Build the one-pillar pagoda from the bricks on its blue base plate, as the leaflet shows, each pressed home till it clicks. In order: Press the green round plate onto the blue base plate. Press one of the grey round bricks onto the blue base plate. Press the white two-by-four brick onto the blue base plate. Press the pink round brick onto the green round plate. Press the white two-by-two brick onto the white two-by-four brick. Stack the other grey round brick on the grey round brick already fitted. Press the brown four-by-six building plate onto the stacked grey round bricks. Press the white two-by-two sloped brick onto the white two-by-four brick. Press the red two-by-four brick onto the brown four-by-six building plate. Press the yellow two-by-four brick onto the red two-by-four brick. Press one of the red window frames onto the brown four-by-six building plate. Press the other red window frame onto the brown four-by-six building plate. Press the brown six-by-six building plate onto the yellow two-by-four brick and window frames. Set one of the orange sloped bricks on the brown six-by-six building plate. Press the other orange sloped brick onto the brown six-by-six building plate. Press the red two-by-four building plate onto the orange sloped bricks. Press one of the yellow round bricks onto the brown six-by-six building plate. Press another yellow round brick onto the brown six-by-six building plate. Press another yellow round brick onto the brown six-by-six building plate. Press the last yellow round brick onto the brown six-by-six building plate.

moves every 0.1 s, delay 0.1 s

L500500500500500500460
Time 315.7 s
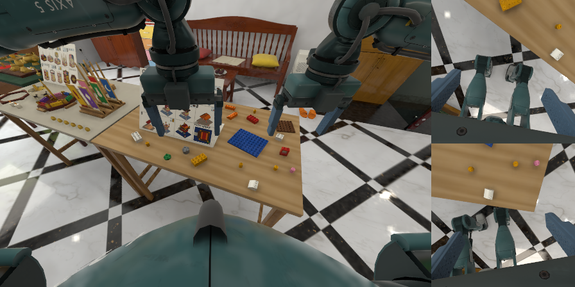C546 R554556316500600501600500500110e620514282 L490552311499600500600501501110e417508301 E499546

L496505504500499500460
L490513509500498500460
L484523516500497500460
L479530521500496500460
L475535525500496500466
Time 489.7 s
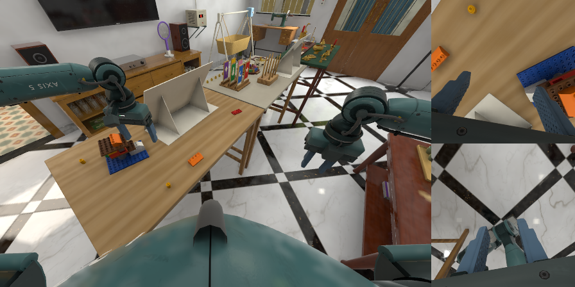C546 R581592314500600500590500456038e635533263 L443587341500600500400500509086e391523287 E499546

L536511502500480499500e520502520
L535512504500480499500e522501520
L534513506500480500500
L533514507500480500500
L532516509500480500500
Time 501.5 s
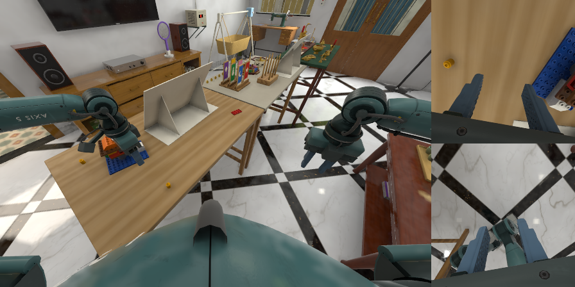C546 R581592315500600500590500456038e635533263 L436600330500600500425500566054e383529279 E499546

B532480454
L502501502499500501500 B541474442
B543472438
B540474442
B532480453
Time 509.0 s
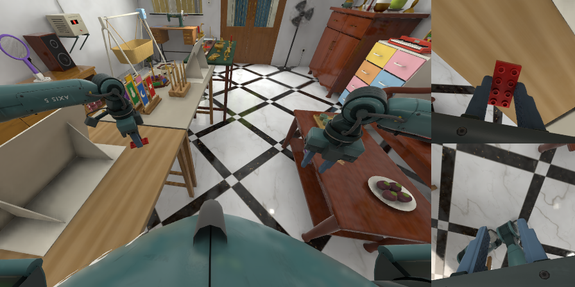C546 R581592314500600500590500456038e635533261 L433598348500600499456500590031e391529287 E499546

B464497483
B455496479
B447495476
B440495473
B435495471
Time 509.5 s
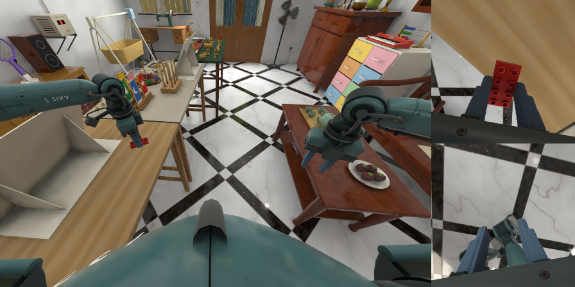C546 R581592314500600500590500455038e635533262 L433598348500600500456500590031e390529288 E499546

B431495469
B430495468
B429495467
B431495468
B434495470
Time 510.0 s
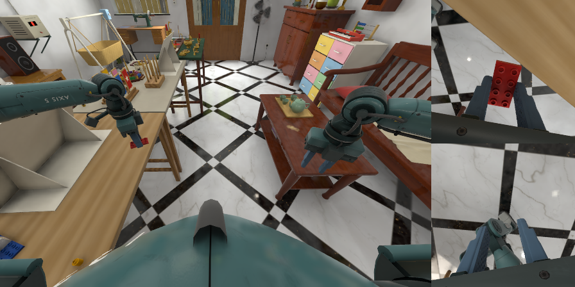C546 R581592315500600500590500456038e635533262 L433598348500600500456500590031e390529288 E499546

B439495472
B445495475
B453496478
B462497483
B472498487
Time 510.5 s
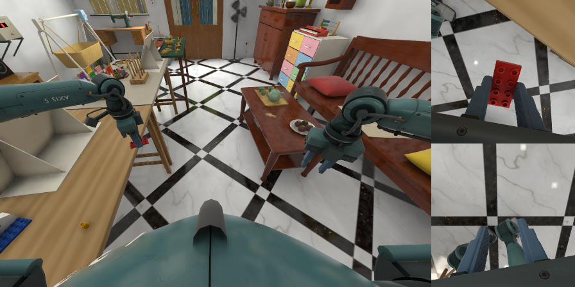C546 R581592315500600500590500456038e635533260 L433598348500600500456500590031e391529287 E499546

B482498492
B492499496
B493502497
B485508495
B471514492
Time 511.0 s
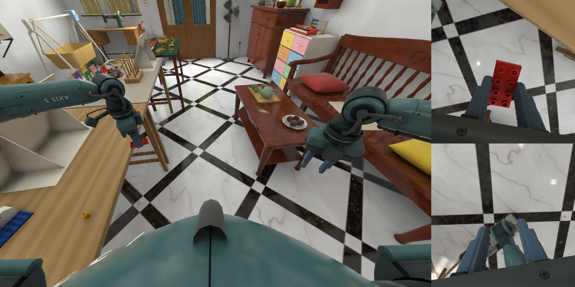C546 R581592314500600500590500455038e634533260 L433598348500600499456500590031e390529287 E499546

B458519488
B449522485
B444525483
B441527483
B440528483
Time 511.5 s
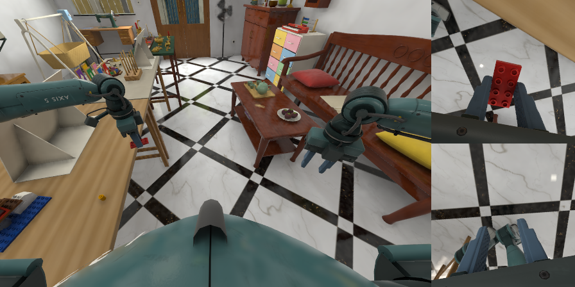C546 R581592314500600500590500456038e635533262 L433598348500600500456500590031e390529288 E499546

B442527483
B448524484
B456520487
B465516490
B477511493
